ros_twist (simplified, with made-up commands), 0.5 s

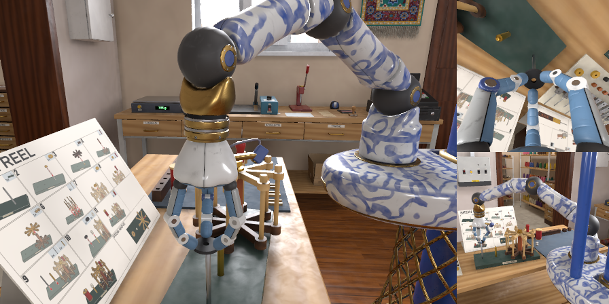R 487 433 156, 2 1 -100, -8 100 1, 24, tips 0 -17 145, 19 10 146, -18 11 145. Base. Camera 425 841 405, 7 -96 -28, -100 -7 0

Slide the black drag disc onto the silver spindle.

twist: {linear: {x: -0.004, y: -0.002, z: -0.023}, angular: {x: 0.00, y: 0.00, z: 0.00}}
gripper: {position: 0.009}
thumb: {thumb_x: 0.000, thumb_y: 0.000, thumb_z: 0.000}
index: {index_x: 0.000, index_y: 0.000, index_z: 0.000}
middle: {middle_x: 0.000, middle_y: 0.000, middle_z: 0.000}
cmd_vel: {linear: {x: 0.000, y: 0.000}, angular: {z: 0.000}}
